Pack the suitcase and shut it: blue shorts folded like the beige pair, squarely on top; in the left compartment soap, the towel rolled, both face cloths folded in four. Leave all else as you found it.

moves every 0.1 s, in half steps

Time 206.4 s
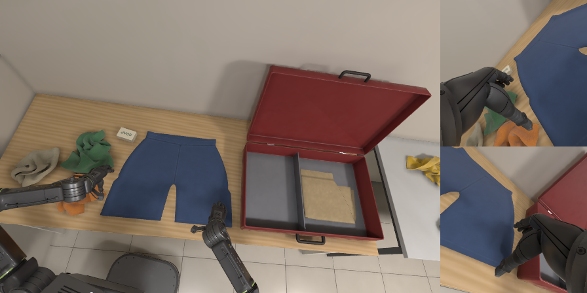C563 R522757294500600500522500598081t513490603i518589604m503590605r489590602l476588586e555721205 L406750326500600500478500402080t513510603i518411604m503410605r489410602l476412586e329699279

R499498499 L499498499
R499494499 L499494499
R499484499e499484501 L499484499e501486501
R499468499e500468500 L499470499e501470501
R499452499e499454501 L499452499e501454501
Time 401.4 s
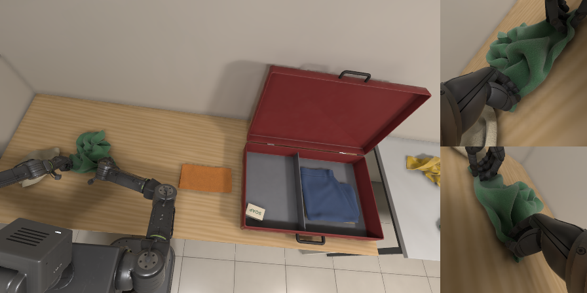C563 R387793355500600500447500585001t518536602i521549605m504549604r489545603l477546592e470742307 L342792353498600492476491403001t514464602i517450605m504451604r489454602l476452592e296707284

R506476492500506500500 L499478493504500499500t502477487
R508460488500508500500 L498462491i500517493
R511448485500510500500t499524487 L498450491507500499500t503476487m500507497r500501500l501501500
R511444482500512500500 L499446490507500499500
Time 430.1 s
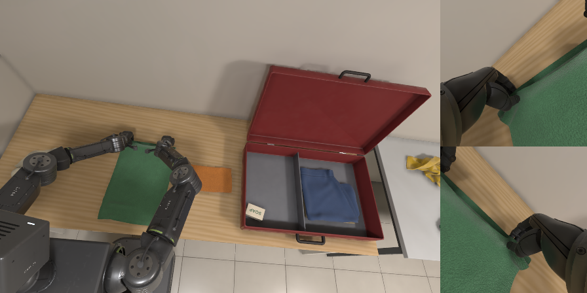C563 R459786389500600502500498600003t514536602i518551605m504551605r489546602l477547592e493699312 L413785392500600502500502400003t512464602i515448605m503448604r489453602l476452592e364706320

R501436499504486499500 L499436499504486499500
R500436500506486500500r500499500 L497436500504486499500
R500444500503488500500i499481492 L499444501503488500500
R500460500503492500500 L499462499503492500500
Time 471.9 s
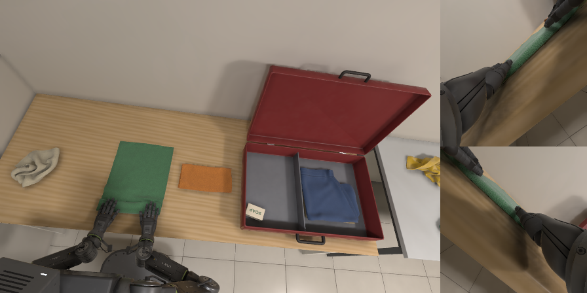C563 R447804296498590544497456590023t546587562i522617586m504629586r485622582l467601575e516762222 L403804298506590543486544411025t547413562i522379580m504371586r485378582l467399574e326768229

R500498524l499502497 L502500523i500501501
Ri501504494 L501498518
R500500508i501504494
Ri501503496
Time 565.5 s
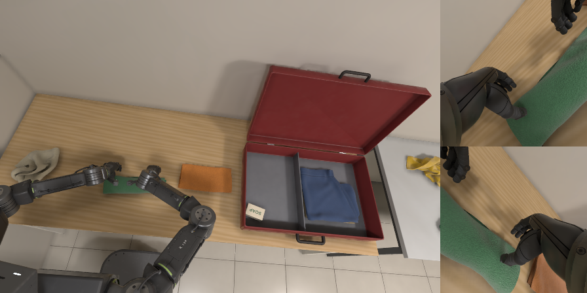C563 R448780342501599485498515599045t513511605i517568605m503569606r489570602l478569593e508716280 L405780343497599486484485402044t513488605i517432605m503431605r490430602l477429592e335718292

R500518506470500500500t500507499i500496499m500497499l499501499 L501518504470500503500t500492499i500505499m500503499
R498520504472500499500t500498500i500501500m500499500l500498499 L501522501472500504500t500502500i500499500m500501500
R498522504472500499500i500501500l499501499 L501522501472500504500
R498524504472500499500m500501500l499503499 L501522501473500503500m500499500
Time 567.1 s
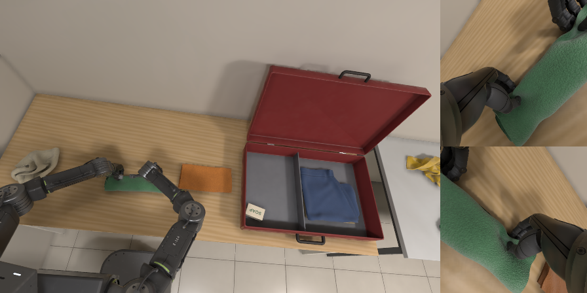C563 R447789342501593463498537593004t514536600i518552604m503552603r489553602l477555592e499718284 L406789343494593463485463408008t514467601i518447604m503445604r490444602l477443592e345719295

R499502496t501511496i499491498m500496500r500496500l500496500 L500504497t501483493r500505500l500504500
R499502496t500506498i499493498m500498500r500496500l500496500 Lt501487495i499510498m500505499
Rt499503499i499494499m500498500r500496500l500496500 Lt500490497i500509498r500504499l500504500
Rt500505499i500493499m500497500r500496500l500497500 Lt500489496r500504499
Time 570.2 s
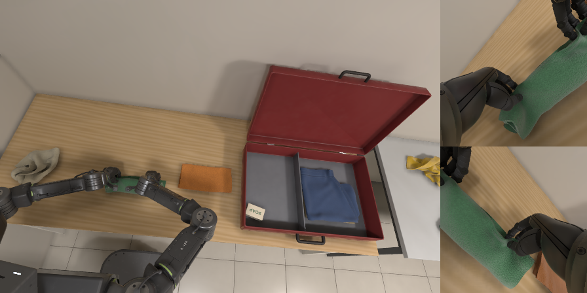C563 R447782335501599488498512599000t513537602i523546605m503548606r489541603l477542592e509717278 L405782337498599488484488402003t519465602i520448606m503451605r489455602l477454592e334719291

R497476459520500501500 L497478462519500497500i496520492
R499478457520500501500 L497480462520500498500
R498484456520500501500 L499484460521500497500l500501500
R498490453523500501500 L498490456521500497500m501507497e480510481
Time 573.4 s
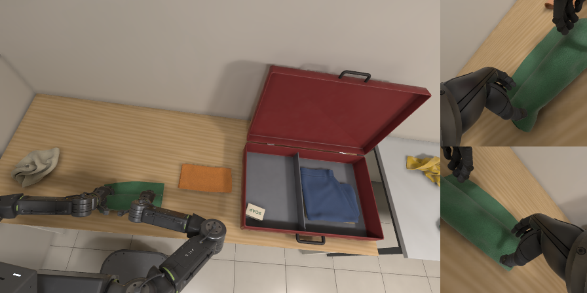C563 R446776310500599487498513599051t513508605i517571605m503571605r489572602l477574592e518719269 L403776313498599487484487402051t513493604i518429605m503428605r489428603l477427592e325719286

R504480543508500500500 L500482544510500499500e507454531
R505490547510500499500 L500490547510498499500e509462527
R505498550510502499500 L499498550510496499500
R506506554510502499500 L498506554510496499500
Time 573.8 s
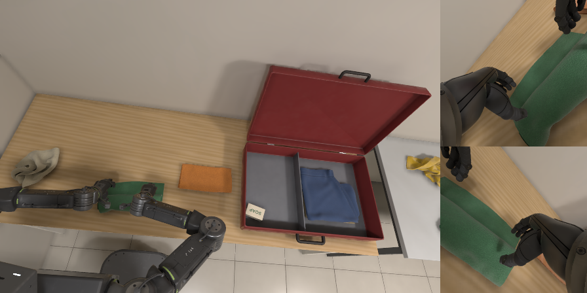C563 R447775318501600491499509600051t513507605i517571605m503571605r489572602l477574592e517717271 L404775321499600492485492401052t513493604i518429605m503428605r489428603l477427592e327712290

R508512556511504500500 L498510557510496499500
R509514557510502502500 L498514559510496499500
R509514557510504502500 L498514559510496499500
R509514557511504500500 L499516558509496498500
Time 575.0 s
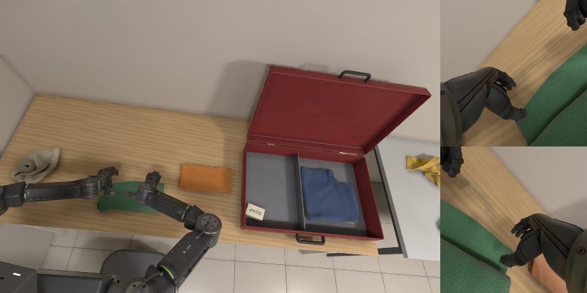C563 R449779334500600500501500600051t513507605i517571605m503571605r489572602l477574592e514718273 L403779337500600500489500401052t513493604i518429605m503428605r489428603l477427592e330713292

R499508496t500502500i500497500m500498500r500498500l500499500 L499508490500494500500t500498500i500502500m500502500r500502500l500502500
R498518491t500504500m500499500r500496500l500496500 L498516480500488500500t500496500m500501500r500504500l500504500
R498524489t501515499i500492500m500496500 L498524472500482500500t501486499i500507500m500504500
R496526487t500501500i500499500m500500501r500498500 L498526469500482500500t500499500i500501500m500501500
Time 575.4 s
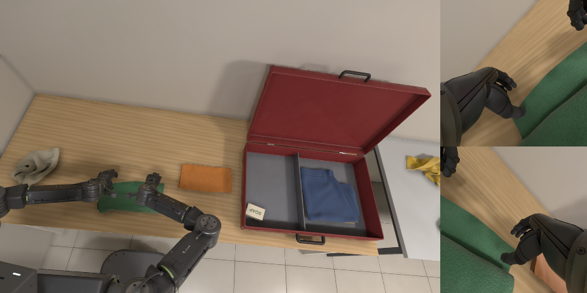C563 R449781333500600500501500600040t513515604i517566605m503569605r490568602l477570592e513719273 L403782334500600500495500400041t513485604i518433605m504430605r489431603l477430592e331715291

R496526487t500511499i500493500m500495500 L498528469501482501500t501488499i500507500m500504500
R496528487t499495500i500502500m500499500 L498528469501482501500t499505500i500499500m500502500
R496530490 L500530476
R499530493 L499530484
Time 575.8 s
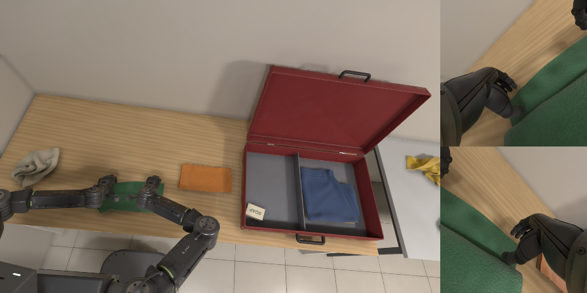C563 R448786331500600500501500600041t512513604i517567605m503568605r490568602l477570592e512722272 L403786330500600500504500400042t512487604i518433605m504433605r489432603l477431592e332719289

R500532494 L499532493t500503500
R500530494 L499530496
R499524496 L499524496
R499520496 L500520494
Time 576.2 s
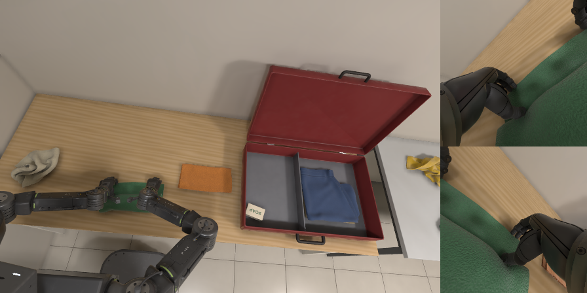C563 R448791331500600500501500600043t512512604i517568605m503568605r490568602l477570592e511724271 L403791329500600500504500400043t512488604i518432605m504433605r489432603l477431592e333722288

R499516496t501499500 L499516496
R500514497 L500512497
Rt501498500 L500508497
Lt500502500
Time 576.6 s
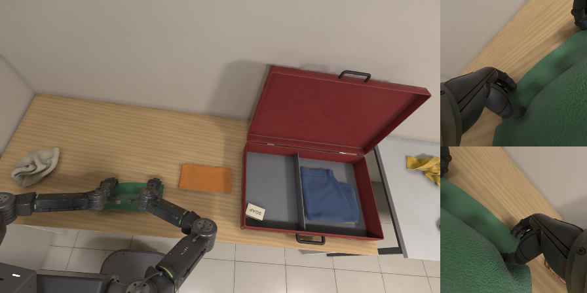C563 R448793331500600500501500600043t512512604i517568605m503568605r490568602l477570592e511725271 L403792329500600500504500400042t512488604i518432605m504433605r489432603l477431592e334723288

Lt500502501
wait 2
R500504497t501504500i500497500m500499500r500495500l500496500 Lt501496500i500503500m500501500r500505500l500505500
R499504496t501517497i500491499m500495499r500494500l500494500 L499506496t501484497i500509499m500504499r500506500l500506500e503498503
Rt502529493i500485498m500492499 Lt503472493i499515498m500508499
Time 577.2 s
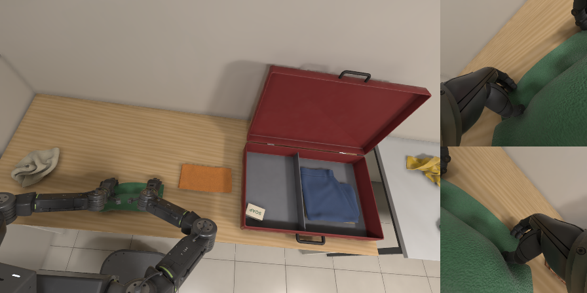C563 R448793330500600500501500600032t513520603i517563605m503566605r490564602l477565592e510725270 L403793329500600500504500400031t513480604i518437605m504435604r489436603l477435592e334723288

R500502494t503531490i500483497m500490498r500496500l500496500 L499504496t503469489i499517496m500510498r500505500l500504500
R500500494t503523491i500485496m500490498r500495500l500495500 L500502494t503476490i499515496m500510498r500506500l500505500
Rt502514495i500488497m500490499r500492500l500492500 Lt501486494i500512497m500509499r500508500l500507500
R500498494i499489497r500493500l500493500 L500500494t501490496m500507499r500507500l500507500
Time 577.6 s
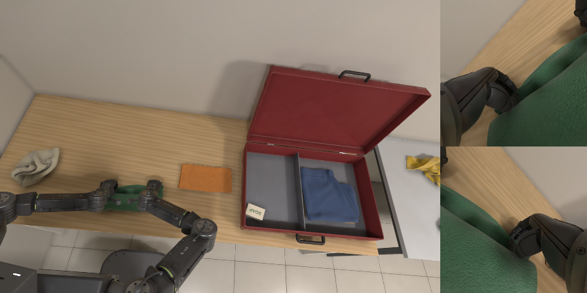C563 R448793330500600500501500600001t515540598i518553604m503555603r490557602l477559592e511725270 L403793328500600500504500400002t515460598i517447603m503446603r489443603l477442592e334723288

R500500494i499488497m500494499r500494500l500494500 L500500494t501490496i500512497m500506500r500506500l500506500
R499500496t501511495i499486496m500493498r500495500l500495500 Lt501488494i500514496m500506499r500505500l500505500
R499500496r500496500l500496500 L499500496
R499500496t501513493i500485495m501492498r500496500l500496500 L499500493t501486493i500515495m500506498r500503499l500503500
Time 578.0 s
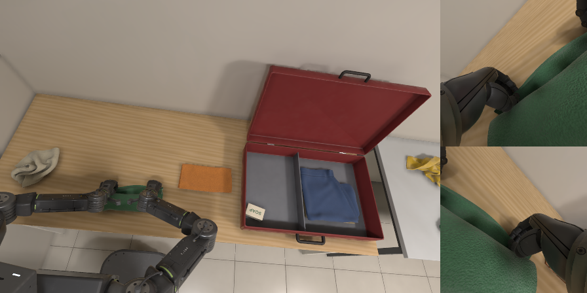C563 R448793329500600500501500600000t514540599i517553605m503553604r490551602l477553592e511725270 L403793328500600501504501400000t515461599i518447604m503449603r489449603l477447592e334723288

R500500494t502514493i500484495 Lt501485493i499515495r500503499l500503500
Rt502515492i500484494r500498500l500498500 Li499516494m500506498
Rm500492497r500498500l500498500 Lt501484492r500502500
Rt501516491i499483493m500491497r500498500 Li499518494r500502500l500502500
Lm501506498
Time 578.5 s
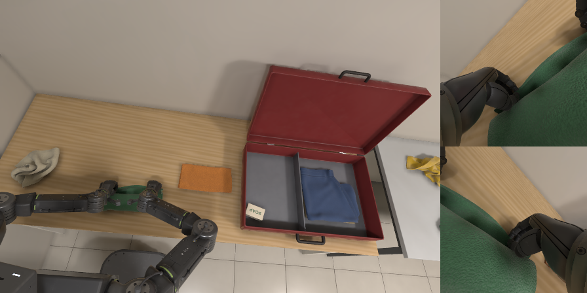C563 R448793329500600500501500600000t516540600i519552605m503552605r490548602l477549592e511725270 L403793327500600501504501400000t515460600i518447605m503450604r489452602l477451592e334723288

Rl500499500 Lt501484491m501507498
Rt501517491r500499500 Lt501483491i499519493r500501500
Lr500501500l500501500
Ri497482493m500491496l500499500 Lt501482490m500507497
Rr500499500 Lr500502500l500501500
R499502499
hold
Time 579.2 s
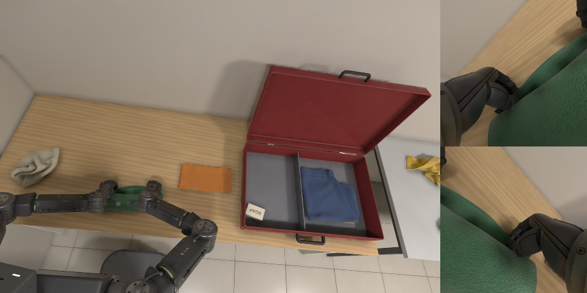C563 R448793329500600500501500600000t514540600i517552605m503552605r490546603l477548592e511725270 L403793327500600501504501400000t515460600i518447606m503451604r489455602l477452592e334723288

hold
R500488503 L500488506500500500500
R501474507503502500500e504486510 L499474514503502500500
R502460511 L501462521503504500500
R502452514506502500500 L500454524504506499500i499520492l500501500
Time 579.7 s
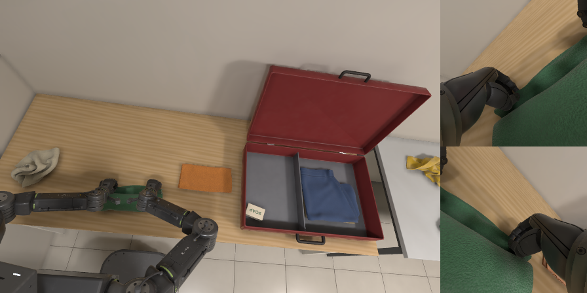C563 R448790330500600501502499600000t514540600i517553605m503552605r490546603l477548592e512724271 L403790329500600501503501400000t515460600i518447606m503451604r489455602l477453592e333721288

R502452514 L500452524504508499500
R501452513506502500500 L502450526506506500500
R501452513 L502452526506506500500t501481489
R501456513504502499500 L503456524506506500500m501507497e498474515
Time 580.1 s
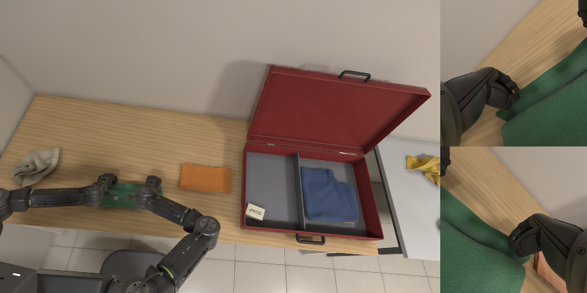C563 R449782333500600504503496600000t514540600i517553605m503552605r490546603l477548592e513721272 L403782334500600504500504400000t515460600i520448606m503451604r489455602l477453592e332718290

R501466510 L501468516
Rt502517491
L499492501m500507497
hold
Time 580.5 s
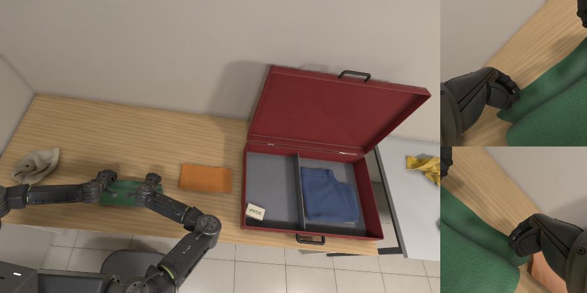C563 R449778334501600505503495600000t514540600i517553605m503552605r490546603l477548592e513720273 L403779336500600505498506400000t515460600i520448606m504451604r489455602l477453592e331715291

Rm501490496r500499500l500499500
Rt502517490
Ri500481492
Rt502518490
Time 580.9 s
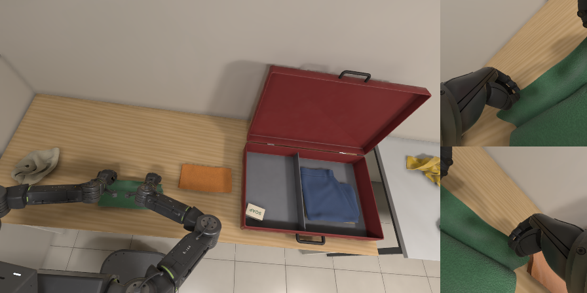C563 R449778334501600505503495600000t514540600i516553605m503552605r490545603l477547592e513720273 L403778336500600506498506400000t515460600i520448606m504451604r489455602l477453592e331715292

hold
hold
hold
hold
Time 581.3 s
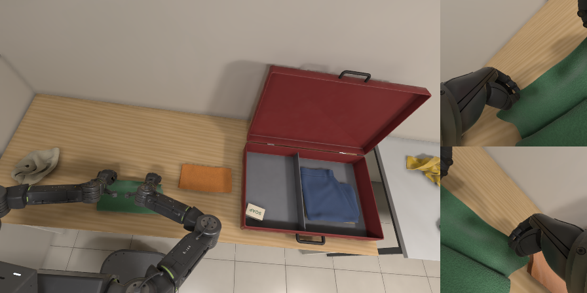C563 R449778334501600505503495600000t514541600i516553605m503552605r490545602l477547592e513720273 L403778336500600506498506400000t515460600i520448606m504451604r489455602l477453592e331715292

hold
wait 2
R501490513503500500500 L502490514503502500500
R500482527506500500500 L502482531506502500500
R500474541508500500500 L502474544508504500500
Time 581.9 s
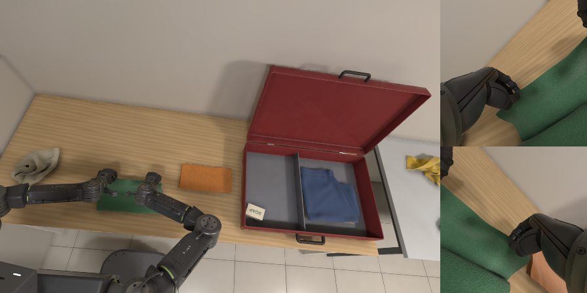C563 R449777336501600506503494600000t514541600i516553605m503552605r490545602l477547592e513719273 L403777338500600507497507400000t515460600i520448606m504451604r489455602l477453592e331715292

R501472545510500499500 L501472548508504500500
R502470547510502499500e491484519 L502470550510504499500
R502470547510502499500 L502470550510504499500
R502470547510502499500 L502468550510504499500
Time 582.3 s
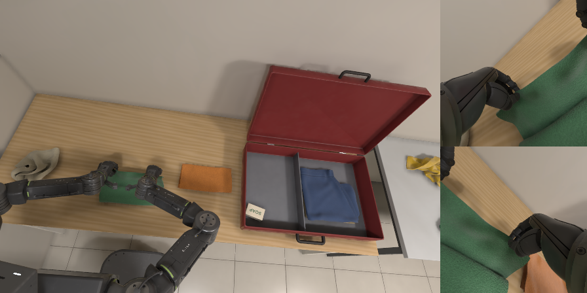C563 R449773344501599511504489599000t514541600i516553605m503552605r490545602l477547592e512717276 L404773346501599511495511401000t515460600i520448606m504451604r489455602l477453592e332712294

R502468547508502500500 L502468547508504500500
R502466544510502502500 L502466547508504500500e509480513
R502464544511500500500 L501464545510502499500r500501500e509478513
R503460541511500500500i500480492 L501460545511502498500
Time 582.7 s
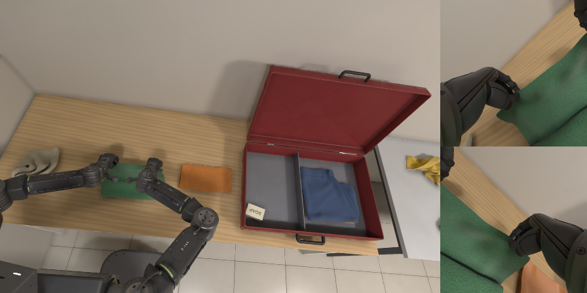C563 R450768352501599516505484599000t514541600i516553606m503552605r490545602l477547592e510715278 L404768355501599516493516402000t515460600i520448606m504451604r489455602l477453592e334709296

R503456541513500499500 L501456543511500498500
R501452540513500499500 L501452540513500499500
R500448538513500499500 L503450538513500499500
R501448537513500499500 L501448537513500499500
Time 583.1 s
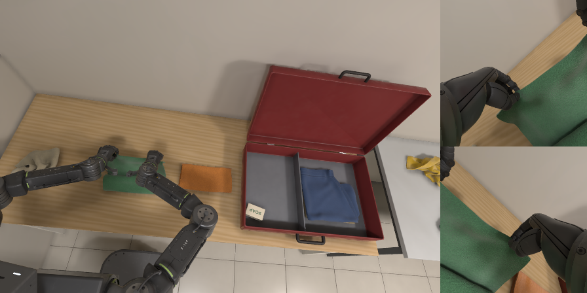C563 R450761359501597522504478597000t513541600i513553605m503551605r490545602l477547592e509713280 L405761362502598522493522403000t515460600i520448606m504451604r489456602l477453592e335707297

R501446537513500499500 L501446537513500499500
R504444537513500499500 L501444537513500499500
R501444537513500499500e494476517 L501444537513500499500
R501444537513500499500 L501444537513500499500e508476512
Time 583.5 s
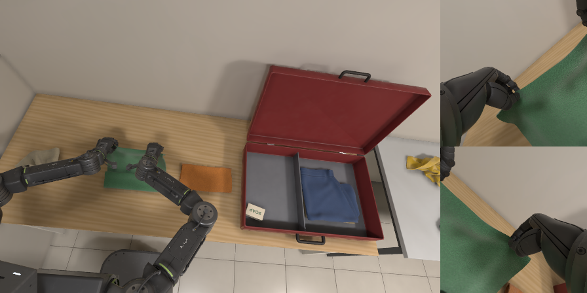C563 R450752365502596529504471596000t513541600i513553605m503551605r490545602l477547592e508710283 L405752368502596529493529404000t515460600i520448606m504451604r489456602l477453592e335704298

R501446537513500499500 L501444537513500499500e508474512
R503444535514500501500 L501444537514500498500
R501444534514500501500 L501444534513500499500
R503442533513500499500 L500444533513500499500
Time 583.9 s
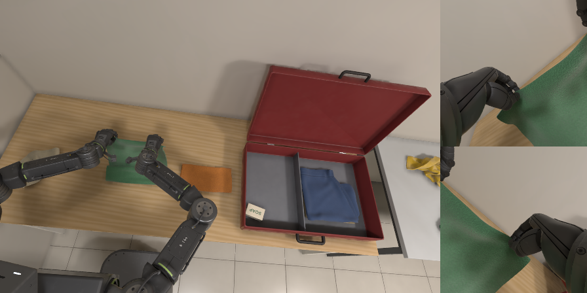C563 R451743372502593536504464593000t513541600i513553605m503551605r490545602l477547592e508707285 L405743375503593535493535407000t515460600i520447606m504451604r489456602l477453592e336700300

R502442531513500499500 L502442531513500499500
R500442530511500500500 L500442530513500499500
R502442528511500500500 L502442528513500499500
R500442527511500500500 L500442527511500500500
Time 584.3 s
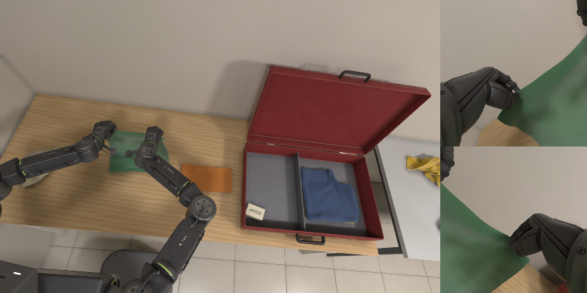C563 R451734377502591541504459591000t513541600i513553605m503551605r490545602l477547592e506704287 L406734381503591541493542409000t515460600i520447606m504451604r489456602l477453592e337697301

R502440526513500499500e491474514 L503442527511500500500e511474509
R502440526513502499500 L502440526511500500500
R503442527510502499500 L500442527510500499500
R500442527510500499500 L500440527511500498500
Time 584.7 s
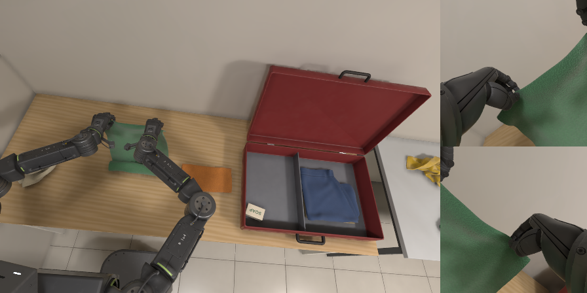C563 R452725382503588547504453588000t513541600i513553605m503551605r490545602l477547592e505700289 L406725385503588547493547412000t515459600i520447606m504451604r489456602l477453592e339693302

R500442527511500500500 L500442527511500498500
R500442527513500499500 L500442527513500499500
R502442526513500499500 L502440526511500500500
R502440526511500500500 L502440526511500500500e515474508
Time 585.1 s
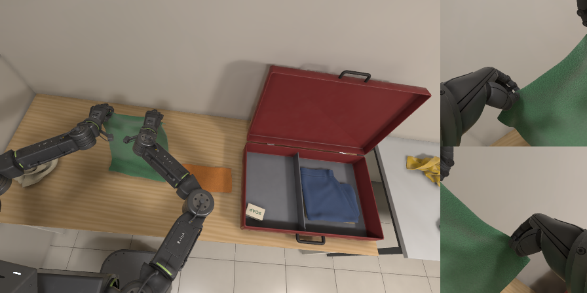C563 R452716387503585552504448585000t513541600i513553605m503551605r490545602l477547592e503697290 L406716390504585552494552415000t515459600i520447606m504451604r489456602l477453592e340690303

R502438526511500500500 L502438526510500499500
R502438526510500499500 L500438524511500498500t501482490
R500436524510500499500e484472512 L500436524511500498500
R502436523510500499500e485470511 L499436523513500499500m500508497
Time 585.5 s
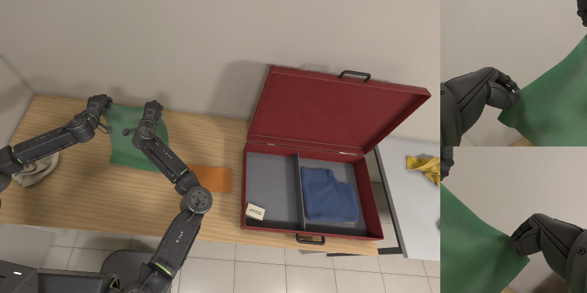C563 R452706392503582557504443582000t513541600i513553605m503551605r490545602l477547592e501693292 L407706395505582557494557418000t515459600i520447606m504451605r489456602l477453592e342686304

R501434521513500499500e484470512 L502434523511500500500i497520492l500501500
R501434521513500499500 L501434521511500500500t501482490
R502432523513500499500 L501434521510500499500
R502432523511500500500 L499432523511500498500t501481489
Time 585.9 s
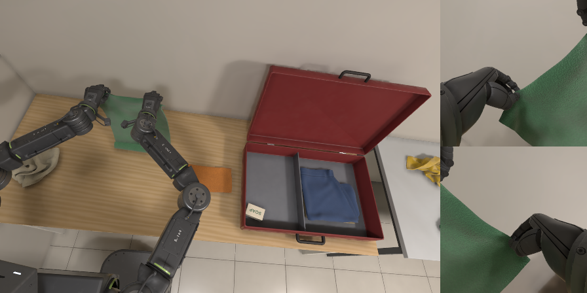C563 R452696396503579562503438579000t514541600i513553605m503551605r490545602l477547592e499688294 L407696399505579561494562421000t515459600i520447606m503451605r489456602l477454592e344682305

R502432523511500500500 L500432524511500498500i497521492
R501434521511500500500 L501434521513500499500r500501500
R501434521510500499500 L501432521511500500500m501509496l500501500
R501434521510500499500 L501434521511500500500t502480489e525470504
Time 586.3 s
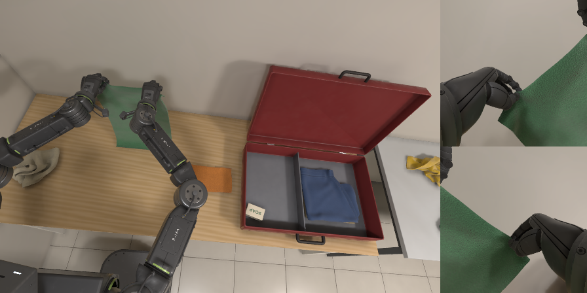C563 R453685401503575566503434575000t514541600i513553605m503551605r490545602l477547592e496684295 L407685404505575566494566425000t515459600i523452606m503452605r489456602l477455592e348678306

R502436520510500499500 L501436521510500499500r500501500
R501452513508500500500 L499454514
L500474506m500509496l500501500
R500488500 L500488500503500500500t502480488
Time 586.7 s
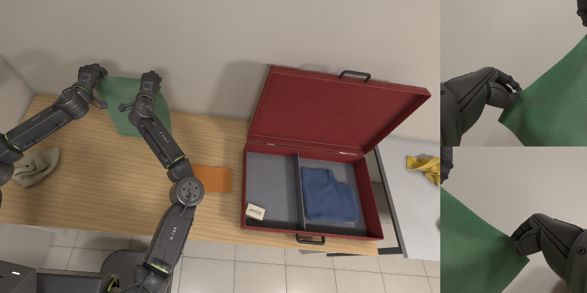C563 R453677404503572569503431572000t514541600i513553605m503551605r490545602l477547592e494680296 L407677407506572569495569428000t515459601i524451606m503451605r489457602l477455592e350674306

hold
Lr500501500
hold
hold
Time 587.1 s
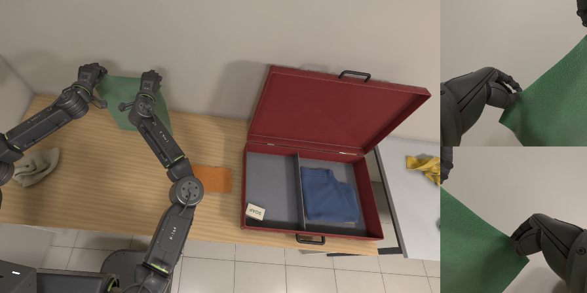C563 R453676404503572569503430572000t514541600i513553605m503551605r490545602l477547592e494680296 L407676407506572569494570428000t514459601i524452606m502452605r489458602l477456592e351674306

hold
hold
hold
hold
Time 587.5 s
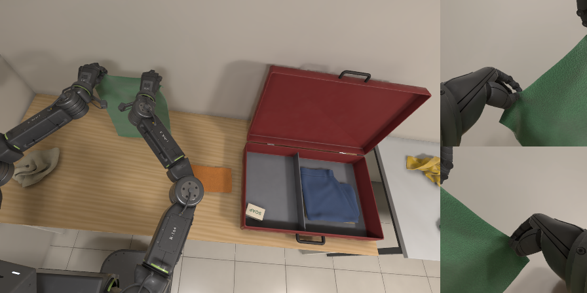C563 R453676404503572569503430572000t514541600i513553605m503551605r490545602l477547592e494680296 L407676407506572569494570428000t514459601i524452606m502452605r489458602l477456592e350674306

hold
L499498496
hold
hold
